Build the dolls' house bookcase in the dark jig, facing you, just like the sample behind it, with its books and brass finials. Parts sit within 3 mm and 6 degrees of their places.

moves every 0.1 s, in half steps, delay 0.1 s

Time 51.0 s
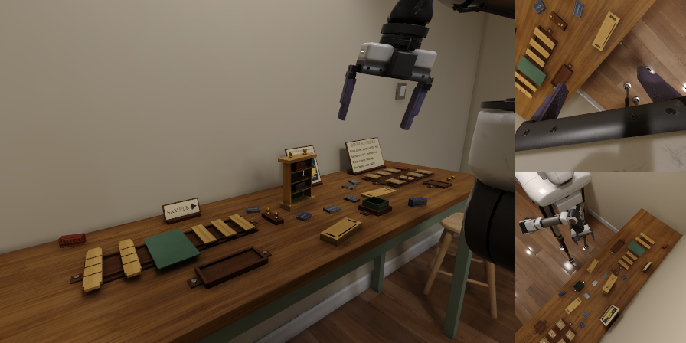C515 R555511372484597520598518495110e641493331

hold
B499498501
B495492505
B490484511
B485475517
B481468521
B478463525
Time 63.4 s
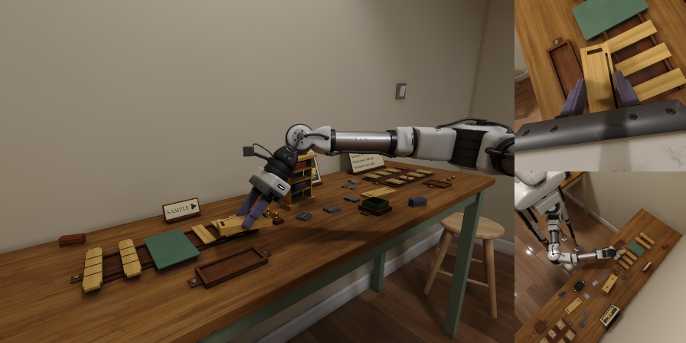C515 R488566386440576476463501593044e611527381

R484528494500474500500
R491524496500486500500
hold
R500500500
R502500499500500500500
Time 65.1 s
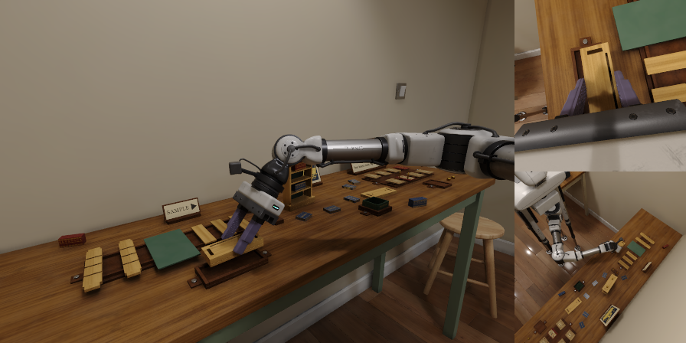C515 R484571368445579472446492584044e606528381

R500512484
R499512498
R500508500
R499504496
R498504492
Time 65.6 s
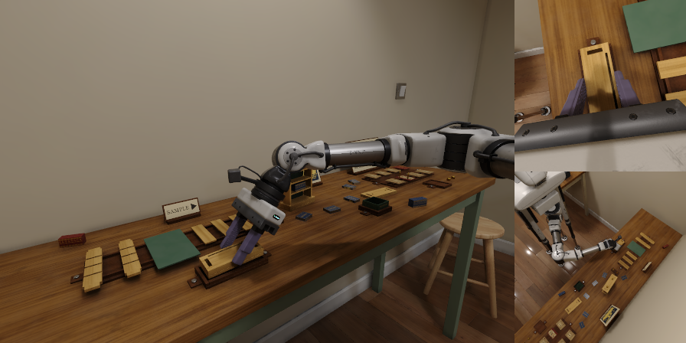C515 R483573364444579473446490584044e606527381

R496506495491500498500
R498508501483500498500
R499508502483500498500
R501506502489500499500
R501502502
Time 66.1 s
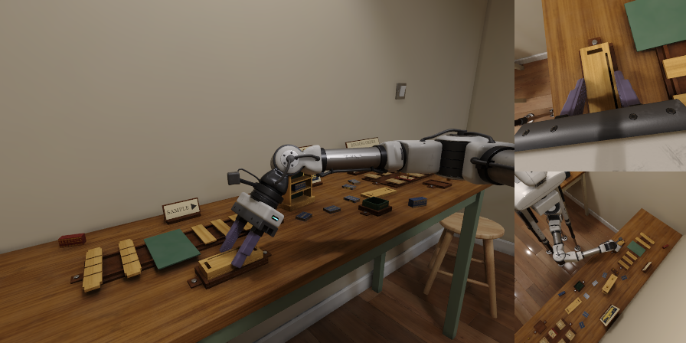C515 R483575364445577466446499584044e606531381

hold
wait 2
R500502500
R500504500500502500515
hold
R500502500500500500500
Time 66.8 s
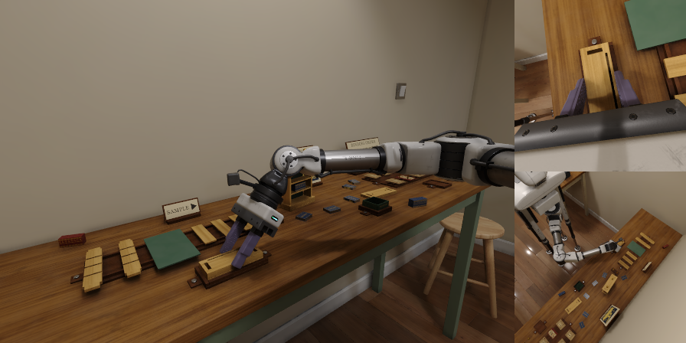C515 R483576364445576466447500585044e605532381

R500500500
hold
hold
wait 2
R500476500
R498456501500502500500
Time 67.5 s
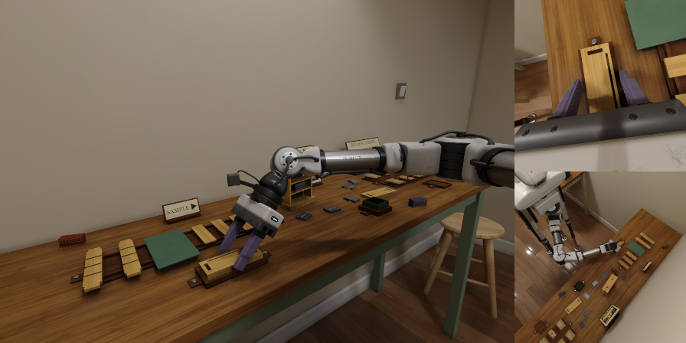C515 R483576364445576466447500585059e605532381

R481452497499514504500
R463466494498526507500
R450478491496536507500
R446480492496538507482
R444482493498538509500
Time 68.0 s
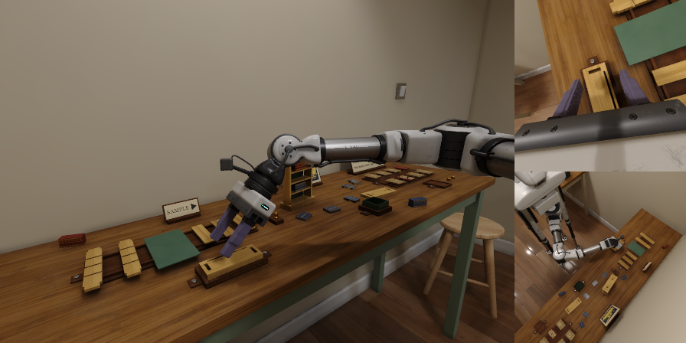C515 R477567363438574473460500592059e603525381

R446486492498538509500
R446490492498540509500
R446492492498540509500
R444494493501538510500
R444496493501538510500
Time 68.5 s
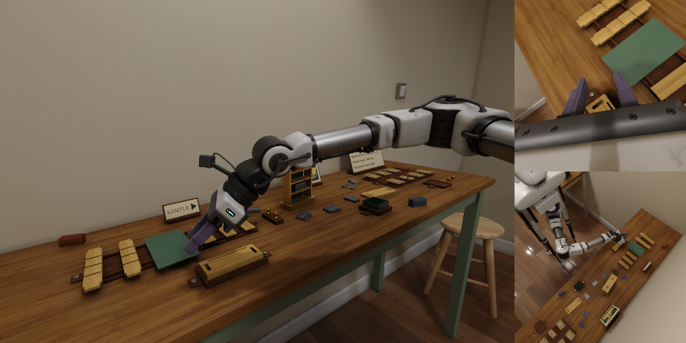C515 R463564361428569495492500600041e594512379

R444498493501538510500
R444498493501540510500e435516491
R445498494501540510500
R446496494503540510500
R446496494503538510500
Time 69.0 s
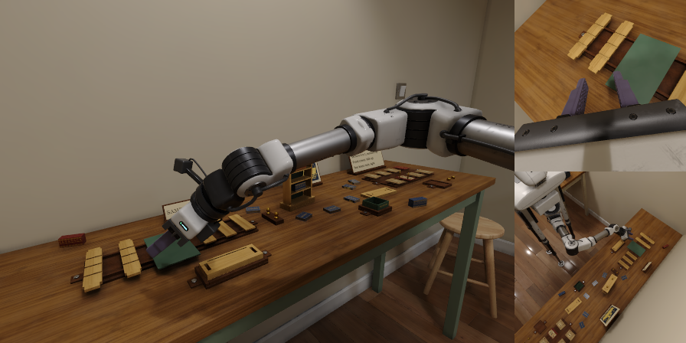C515 R449563359424563520525500597041e578513377

R448496491505538509500
R448498493504538507500e413514464
R448498491504540507500e411508456
R448496493506540509500
R450498491506538509500
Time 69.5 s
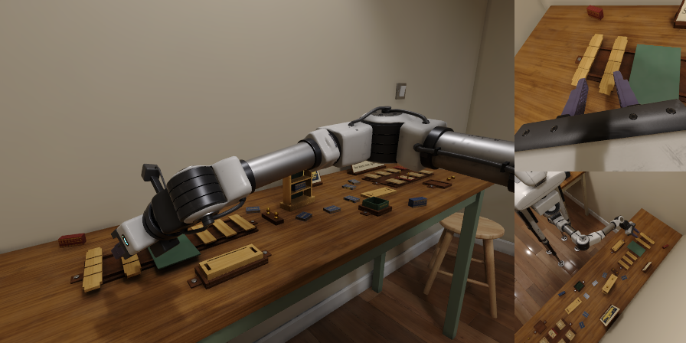C515 R436562357431556545555500583041e557518369

R452498492508538506500
R452498492508538506500
R452502490508538506500
R456510491507536504500
R469530492505526503500
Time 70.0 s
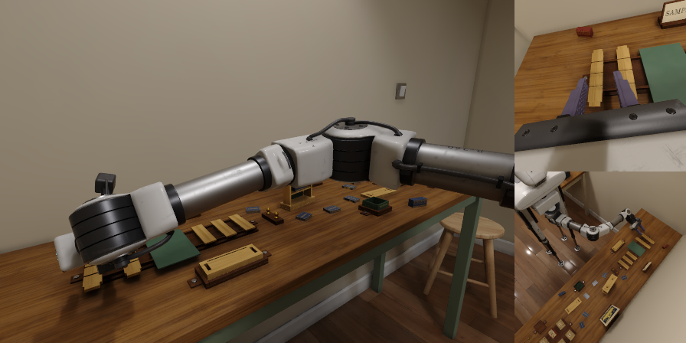C515 R423562355447549569580500560041e536521353

R484544494503514503500
R494536500502504501500
hold
hold
hold
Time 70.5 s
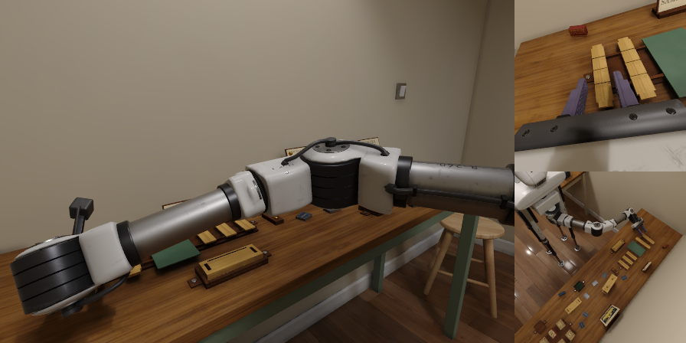C515 R419569354456547577587500550041e527527343

R500500500
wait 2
R500518500498500501500
R500536500
R500544500498498501500
R500534500
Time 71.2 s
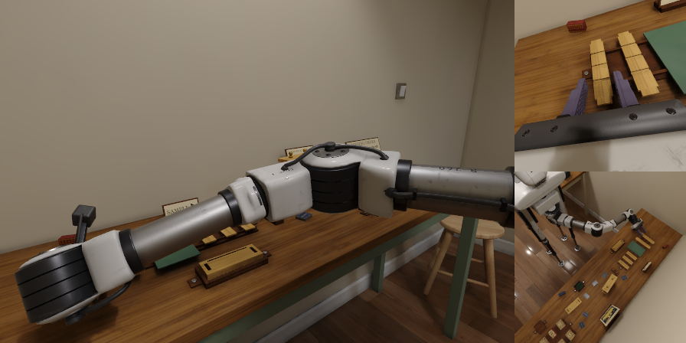C515 R419573354455547576586501550041e527529343

R502518499
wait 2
R500500500500500500460
R500500500500500500460
R500500500500500500460
hold
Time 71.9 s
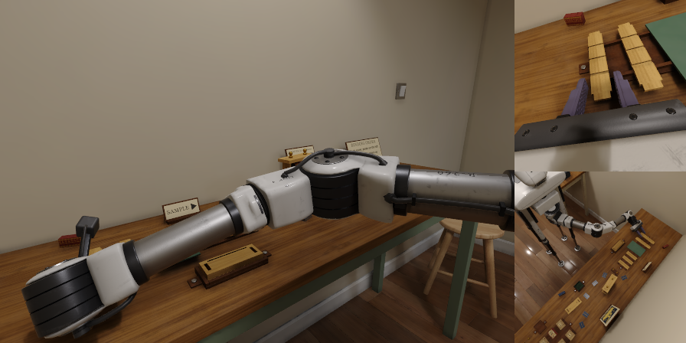C515 R419577354455547576586501551041e528531343

R500500500500500500461
hold
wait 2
R498486501
R500470500498498499500
R504454499490490494500
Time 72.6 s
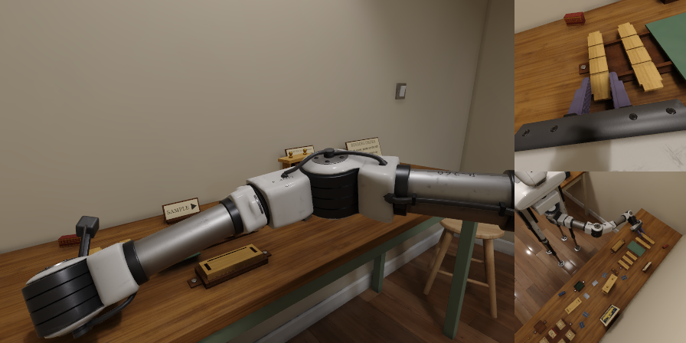C515 R419576354455547576586501551029e528531343

R510448499482480488500
R515440500477472484500
R516440500476470482500
R516440498478470481500
R514440498480470479500
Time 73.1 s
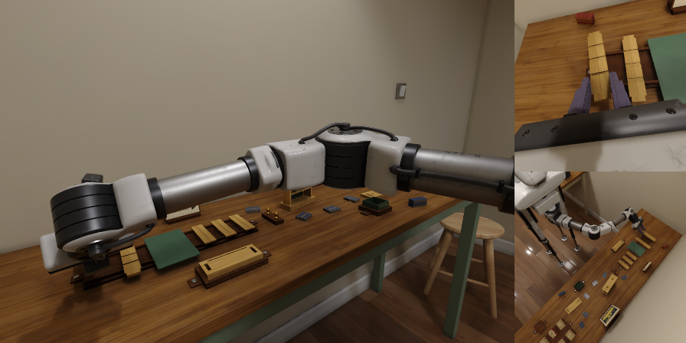C515 R421563354449562559576501565029e535522352

R516438498480470479500
R516438500480470479500
R518440499481470476500
R520440499485470475500
R524444498487472475500
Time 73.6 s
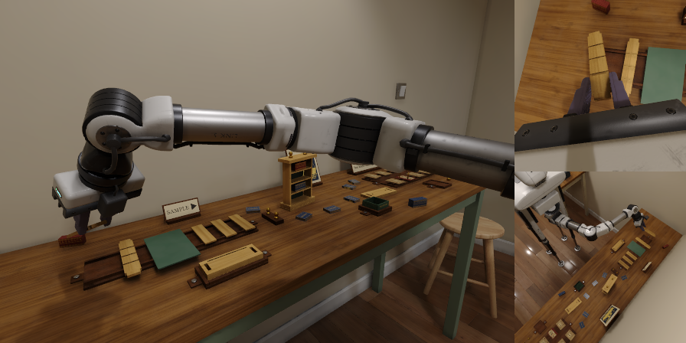C515 R426547353449580534557501582029e542514357

R529450500487472475500
R536460505486470473500
R544468509488470472500
R553478510490470472500
R561488512492470471500
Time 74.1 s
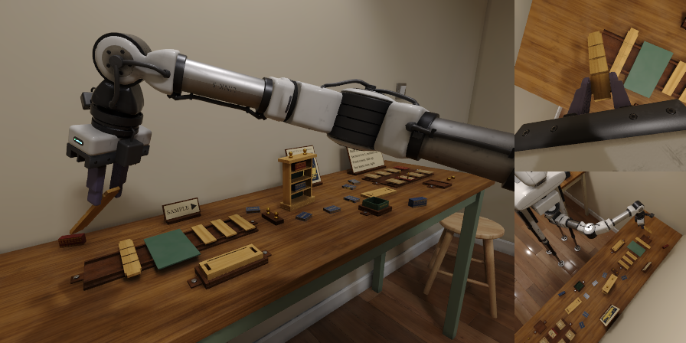C515 R434536354463592512534501594029e542508355

R568496514494470471500
R571500518496472470500
R573500517498472471500
R574502519498470471500
R574500519498470469500
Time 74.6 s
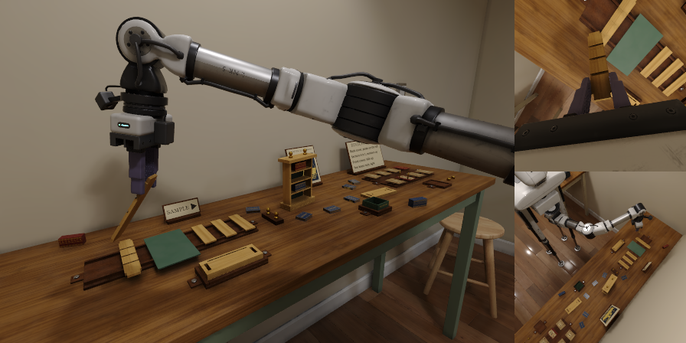C515 R451534357485599501509500600029e545506358

R572500522500470469500e516476504
R572500522502470470500e520472505
R574500521505470472500e525468508
R574500521507472471500e525472508
R573498524507472471500e525474508
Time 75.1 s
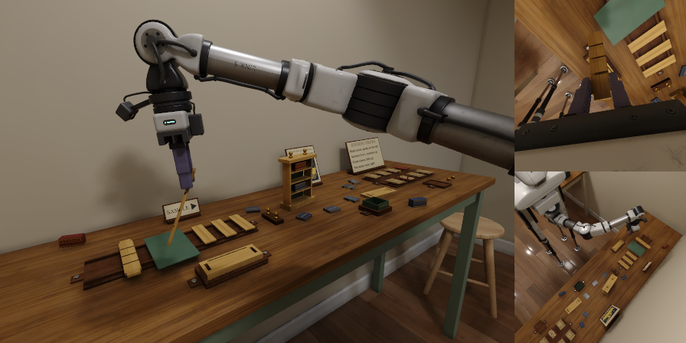C515 R469535362510599502482500598029e550501360

R571502524509470471500e525478508
R571506524509470471500e531472506
R569510525511470472500e532464504
R567514523512472474500e535468505
R553528519511476480500
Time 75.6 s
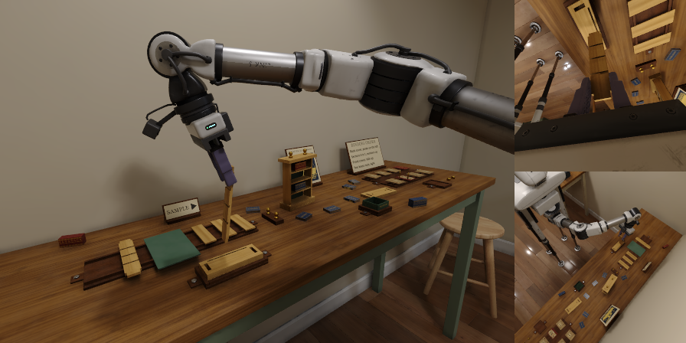C515 R487536368532594515458500591029e558493362

R539540514508484485500
R519532507504492493500
hold
R500500500
R500498500500500500500
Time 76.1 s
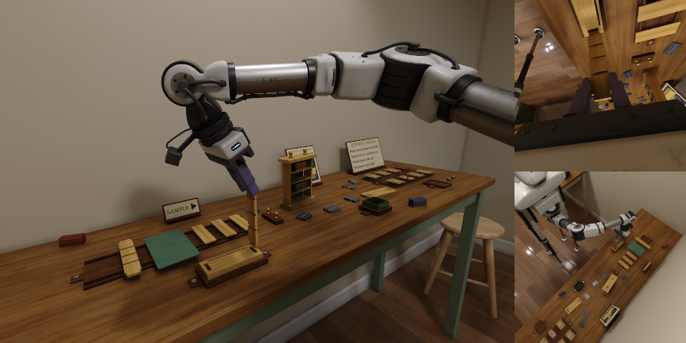C515 R495542371539588525447500585029e562492364

hold
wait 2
R499504498
R499508496
R499510496
R499510498
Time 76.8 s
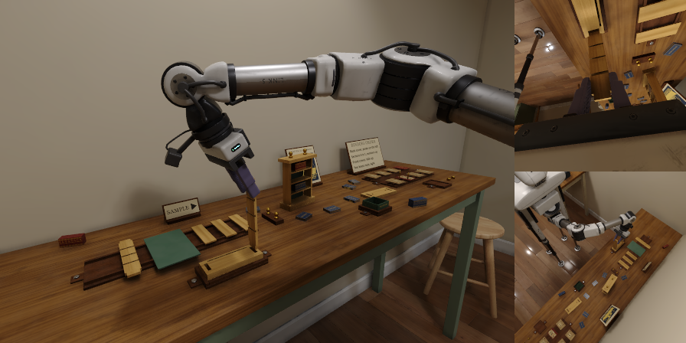C515 R495543371540588525447500585029e562493364

R500510500
R500510500
hold
hold
hold
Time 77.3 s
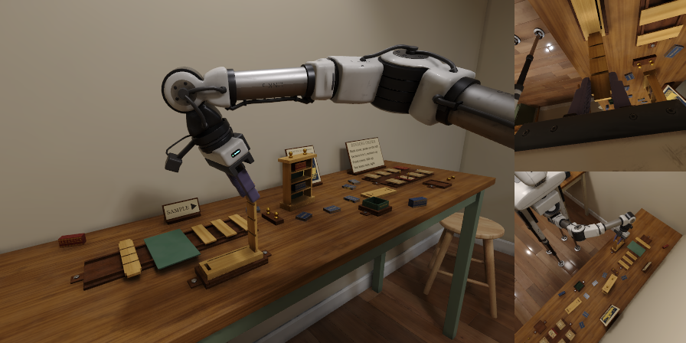C515 R495545371539588525447500585029e562494364

R500504500
R500508500
R500508500
R500506500500500500513
hold
hold
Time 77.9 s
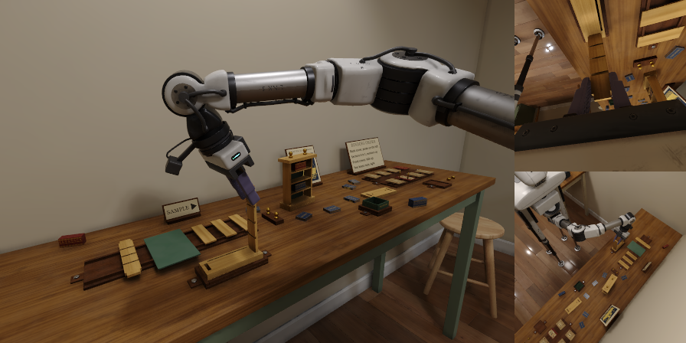C515 R495546371539588525447500585029e562494364

hold
hold
hold
hold
hold
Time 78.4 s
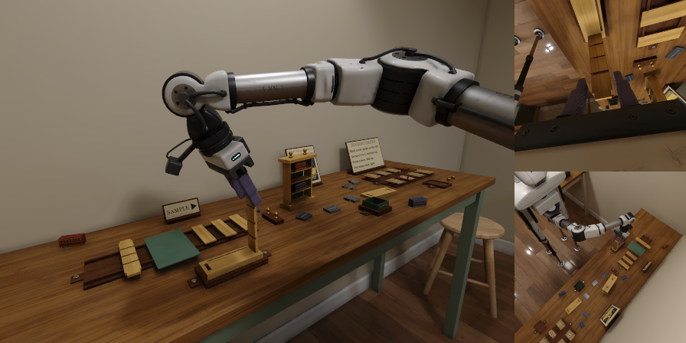C515 R495546371539588525447500585042e562494364

hold
hold
R490476492
R478454487
R466448482496508507500
R462460483492516515500
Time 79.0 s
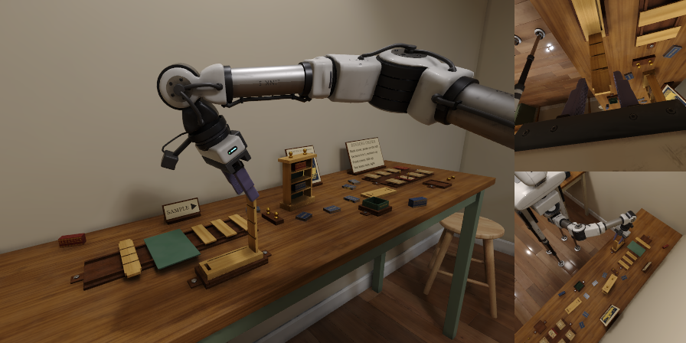C515 R493542370539588525447500585042e560493363

R461474488489524522500
R459482488490526524500
R459488488488528526500
R459494488491528527500
R460500490491528527500
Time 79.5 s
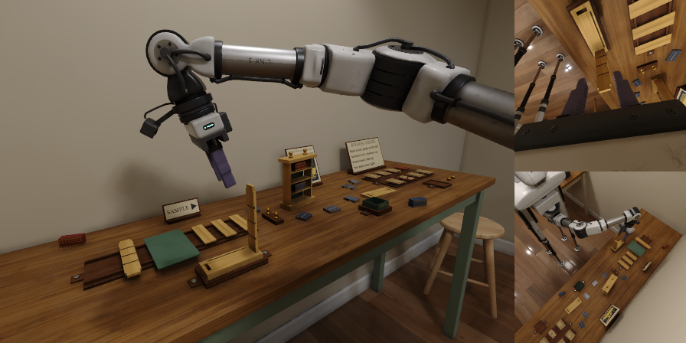C515 R483535366527596511464500593042e557493361

R461506492493528527500
R461512492493528529500
R461518492495528528500
R461522494498528530500
R461524494498528530500
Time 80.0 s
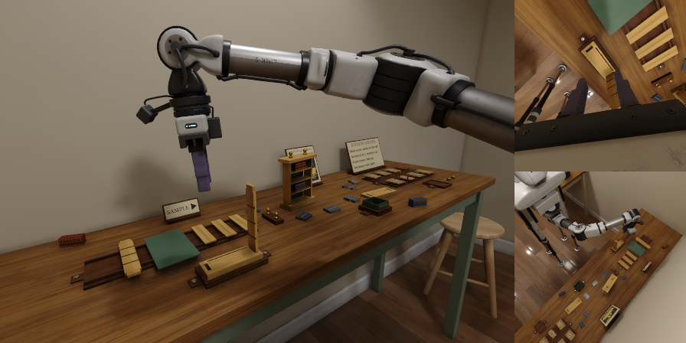C515 R473537364505600501488500599042e559495363

R463524494500528529500
R464524495500528529500
R462524496502528529500
R462524496504528528500
R462524496505528528500
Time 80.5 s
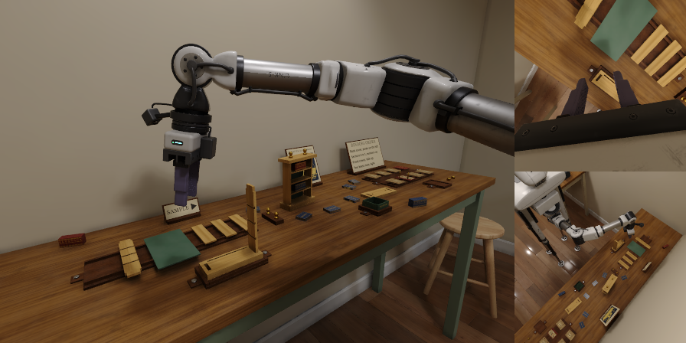C515 R464543363480598502513500599042e565498368

R464522497508528529500
R465522499508528529500
R465522499510528528500
R463522500509528526500
R465522499511528526500e488518501
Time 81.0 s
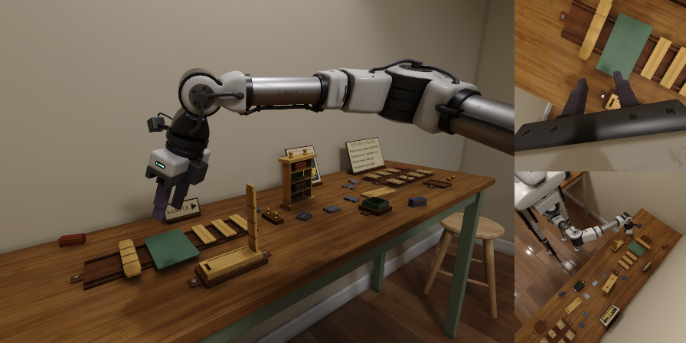C515 R454548362459590516537500593042e567499369

R465520501513528525500e482524501
R466522499515528525500
R465520501517528524500
R467520501517528524500
R468520503518528522500
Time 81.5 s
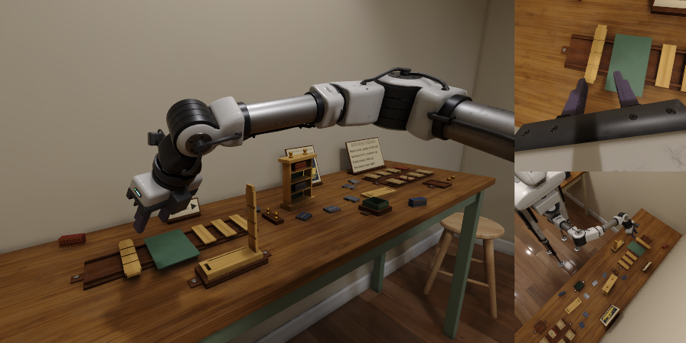C515 R446554362448577537558500581042e562502368

R469520500518530522500
R469520502520530519500
R471520502522528519500
R471524502523528516500
R475532501521526517500e438518455
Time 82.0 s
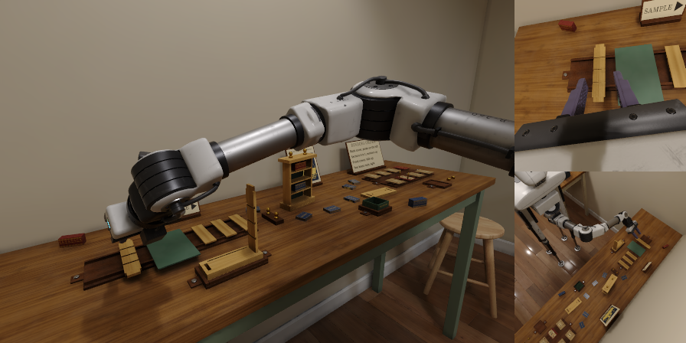C515 R438559363448559561576500565042e550505361

R481544499516518512500
R490548501510510508500
R498538501
hold
hold
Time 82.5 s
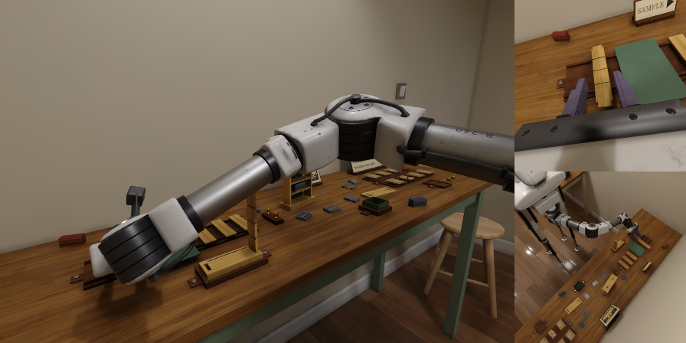C515 R434569363452546575585501553042e539512354

hold
hold
R498518501
R496536501498500499500
R496544499
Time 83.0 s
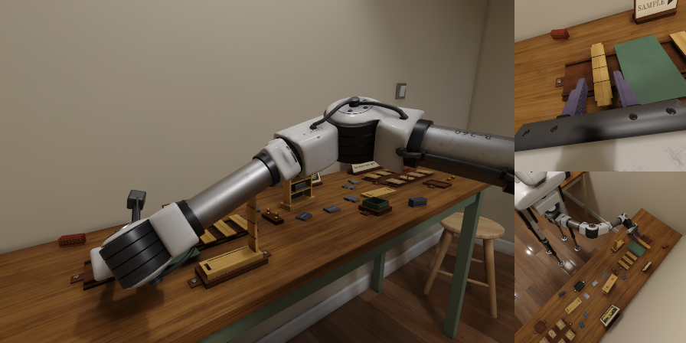C515 R434571363452546575584501553042e539512354

R498532501
R500518500
hold
hold
R499500498500500500460
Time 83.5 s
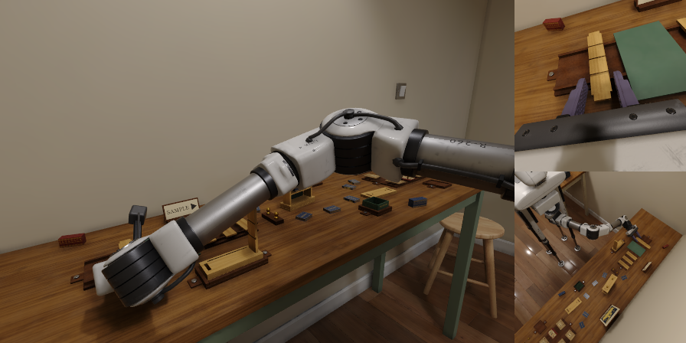C515 R433577363453547574585501553042e538517354

R499500498500500500460
R500500500500500500460
hold
hold
R500498500500500500468
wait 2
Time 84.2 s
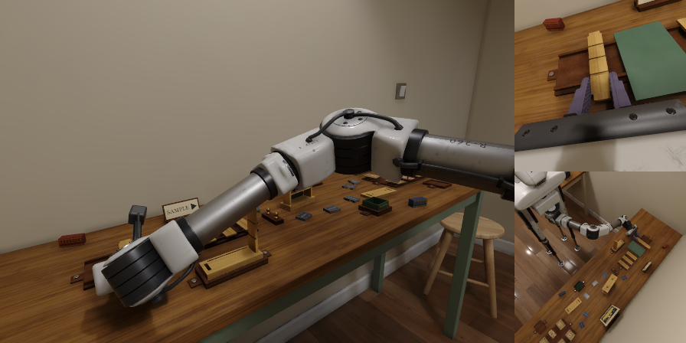C515 R433577363453547574585501553029e538517354

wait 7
R500488500
R500474500498502499500
R508462500490510494500
R515460500481522491500
R519460501476528488500
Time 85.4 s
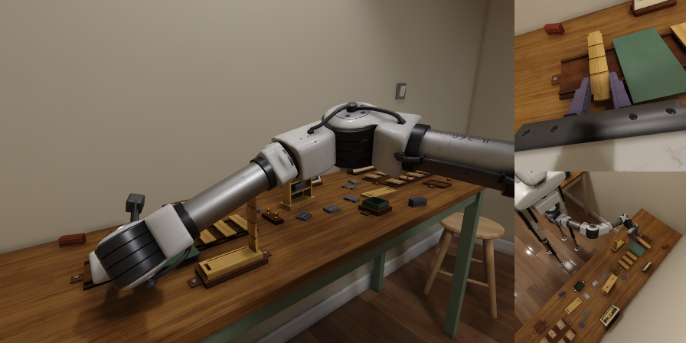C515 R434571363457552574587501550029e538514354

R518460499473530487500
R520460499474530488500
R520460497473530491500
R518460497473530493500
R518460497471528493500
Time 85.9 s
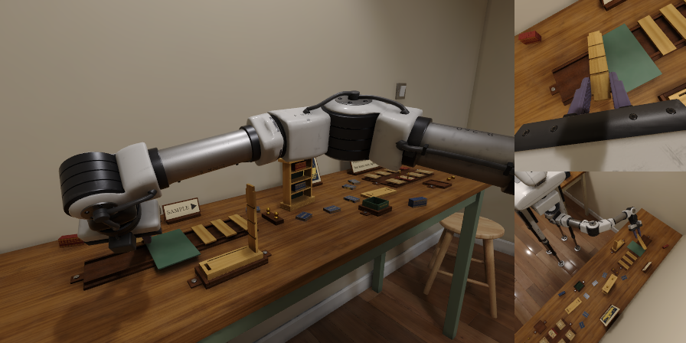C515 R439561363481571567597501526029e536511351

R518458497472528495500
R518458497472530497500
R515458494472530497500
R515458494471528500500
R515458496471528502500
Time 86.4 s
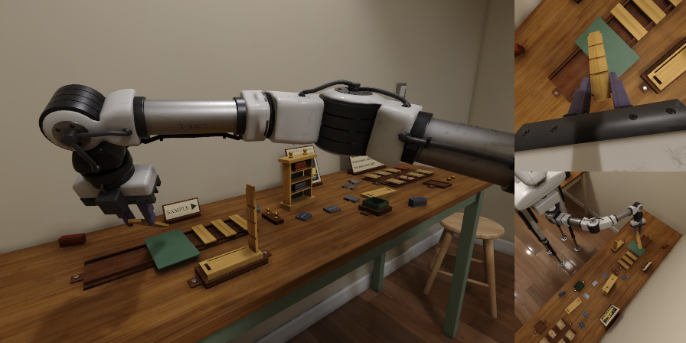C515 R443551361499587550600501501029e533508347

R515458496471530502500
R514458492472530504500
R514460492472530505500
R517462493473528507500
R519466495473528507500
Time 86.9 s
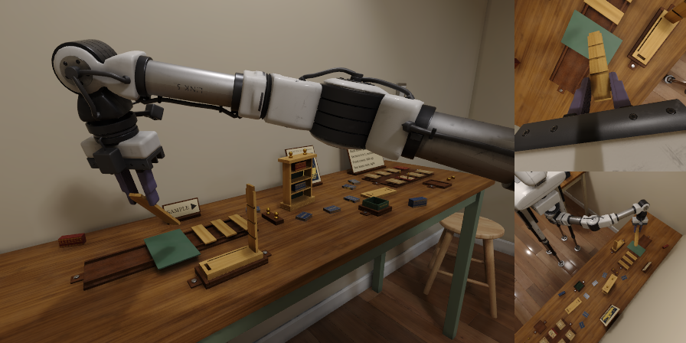C515 R447541360505596526597501475029e532505344

R524472496474528509500
R528480496472530510500
R534486495472530512500
R536492494473528514500
R540496495475528515500
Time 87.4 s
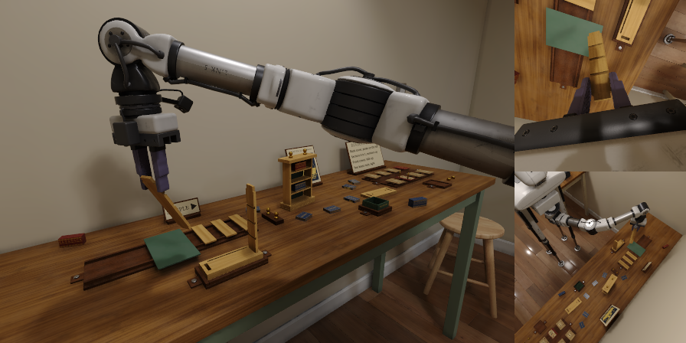C515 R454535359500600502588501452029e538504351

R543500497475528515500
R541502497476528517500
R540504495476528519500
R540506495476528519500
R539506498479528520500
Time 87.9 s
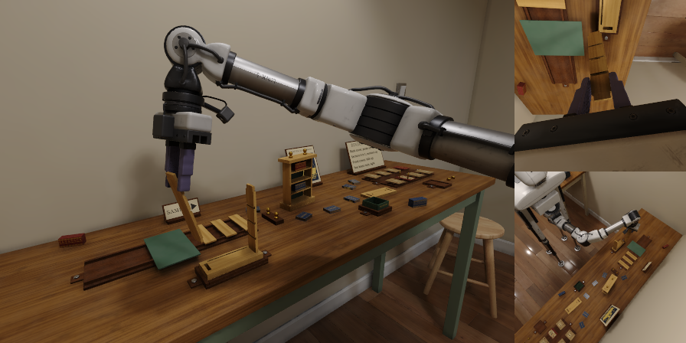C515 R464535358483597484573501432029e556511367

R537510500479528520500
R537514500481528522500
R531528500484524519500
R521538501489518513500
R510530499
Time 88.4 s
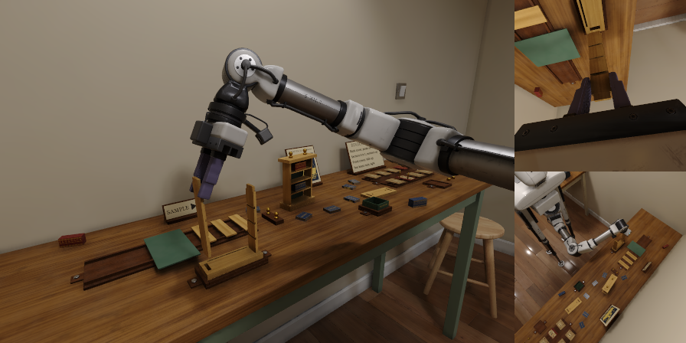C515 R473539358462589476555501417029e576523377

R504512499499502502500
hold
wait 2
R498504501
R496508501
R496510501
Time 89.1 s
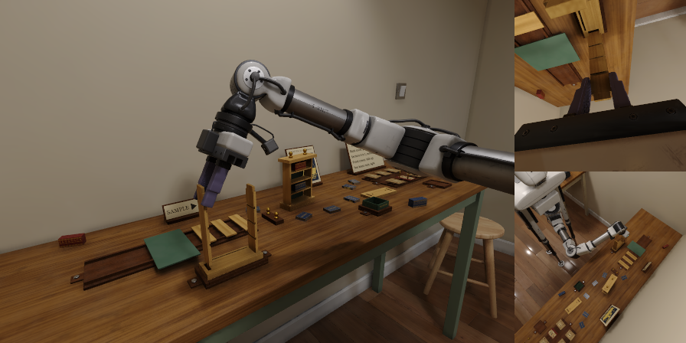C515 R474542358460588475553501415029e580527379

R499510502
R500510500
R502510499
hold
hold
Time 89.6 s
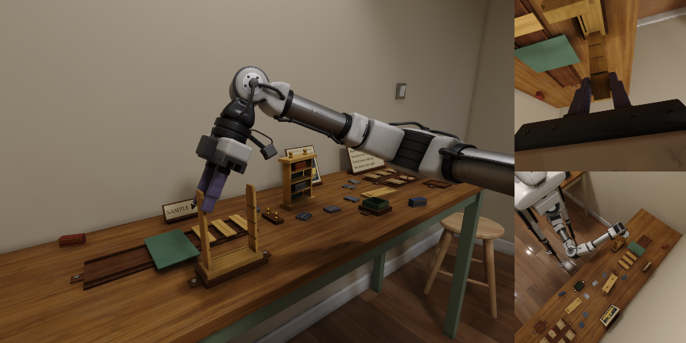C515 R473544358460588475553501415029e580528379

hold
R500504500
R500508500
R500508500
R500504500500500500513
R500502500
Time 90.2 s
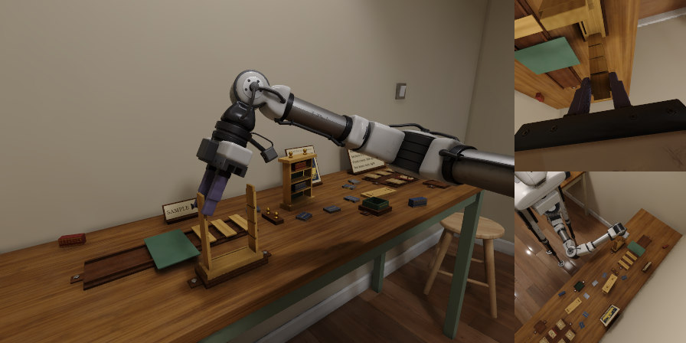C515 R473546358460588475553501415029e581529379

hold
hold
hold
hold
hold
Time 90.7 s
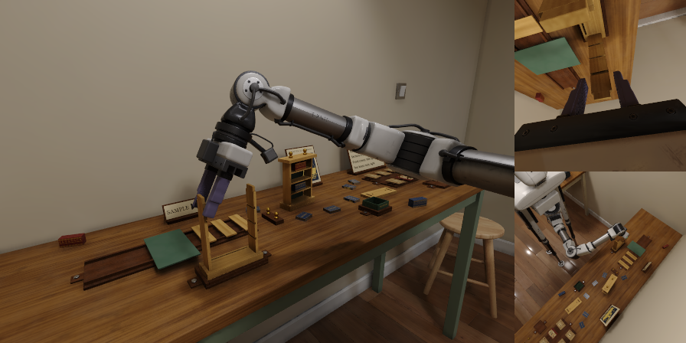C515 R473546358460588475553501415042e581529379

hold
R510476508
R522452519501500498500
R524444543506500490500
R517456564513500480540
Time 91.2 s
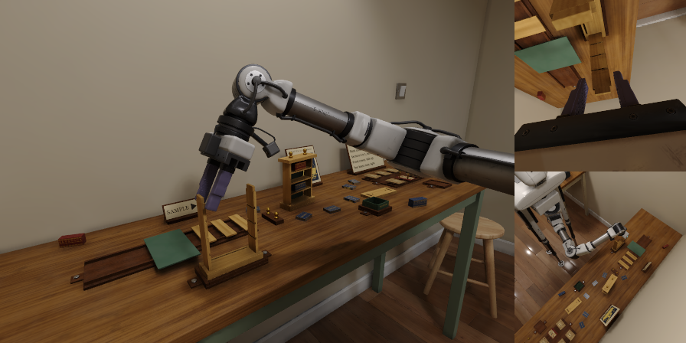C515 R475542359460588475553500415042e582526379

R511474584517500472540
R509486595522500467540
R509496601523500465540e442430470
R509504601523500463540e438430463
R509518593523500463529
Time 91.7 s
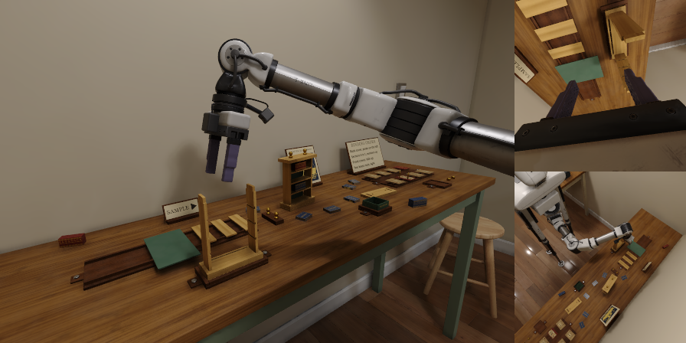C515 R479535379482598489554500416080e573511375

R508534581525500464500
R508554566525498464500
R508568558525500464500
R509580549523500465500
R508588543523500465500
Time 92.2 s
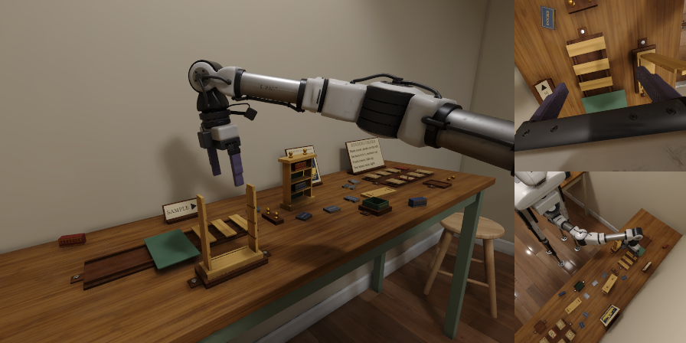C515 R481544399513599508554500416109e557506366

R508592537522498467500
R505588532521498469500
R504580522515498479500
R501568510508500490500
R501542504503500497500
